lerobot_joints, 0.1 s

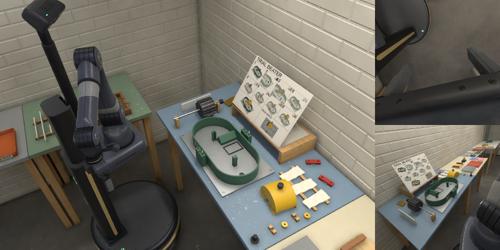R joints 123 19 87 0 74 -123, -165 -337 277, 0 0 -100, 0 -100 0, 110. Torso joints 533. Base. Camera -333 -1166 1212, 43 60 -67, 77 -63 -7
{"j1.pos": 123.3, "j2.pos": 19.2, "j3.pos": 86.8, "j4.pos": 0.1, "j5.pos": 73.9, "j6.pos": -123.3, "grip.pos": 100, "t1.pos": 533.1, "forward.pos": 0.0, "left.pos": 0.0, "turn_left.pos": 0.0}

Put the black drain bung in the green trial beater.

{"j1.pos": 123.3, "j2.pos": 19.4, "j3.pos": 86.6, "j4.pos": 0.0, "j5.pos": 74.1, "j6.pos": -123.3, "grip.pos": 100, "t1.pos": 533.1, "forward.pos": 13.4, "left.pos": -37.8, "turn_left.pos": -2.2}
